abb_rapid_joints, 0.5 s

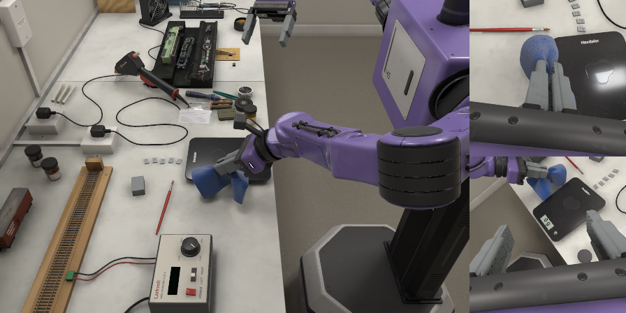R joints 142 85 53 131 112 58 -36, 426 -161 275, 29 76 -58, 87 -46 -16, 94. L joints 117 47 46 129 15 54 80, 527 120 96, 73 -24 -64, -32 -95 -1, 8. Torso joints 661. Camera 493 819 742, 1 -75 -66, -100 -1 0
T_ROB_R: MoveAbsJ [141.6,85.5,52.9,131.1,112.5,58.0,-35.8], vmax, fine, tool0;
T_ROB_R: g_MoveTo 94.0;
T_ROB_L: MoveAbsJ [117.0,46.9,45.9,128.6,14.7,54.2,80.1], vmax, fine, tool0;
T_ROB_L: g_MoveTo 7.6;
Set_torso [661.1];

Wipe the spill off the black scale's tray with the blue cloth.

T_ROB_R: MoveAbsJ [141.6,85.5,52.9,131.2,112.5,57.9,-35.7], vmax, fine, tool0;
T_ROB_L: MoveAbsJ [103.3,34.4,51.5,115.7,7.8,47.9,84.7], vmax, fine, tool0;
T_ROB_L: g_MoveTo 4.9;
